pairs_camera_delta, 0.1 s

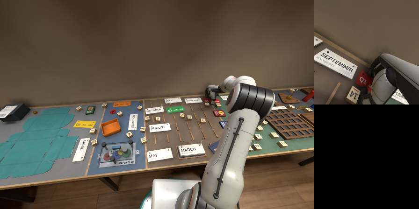R 432 -34 992, -1 72 70, 0 -70 72, 29, tips 23 32 157, 23 101 160, 9 64 89, -14 61 80, -31 59 73. Base. Camera 1433, 0 -72 -70

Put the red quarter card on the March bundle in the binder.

position x=+0 y=-8 z=-8 grip=-15 thumb thumb_x=+0 thumb_y=+7 thumb_z=-2 index index_x=+1 index_y=-6 index_z=-2 middle middle_x=+0 middle_y=+0 middle_z=+0 ring ring_x=+0 ring_y=+0 ring_z=+0 little little_x=+1 little_y=+0 little_z=+0 | base forward=+0 left=+0 turn_left=+0.0
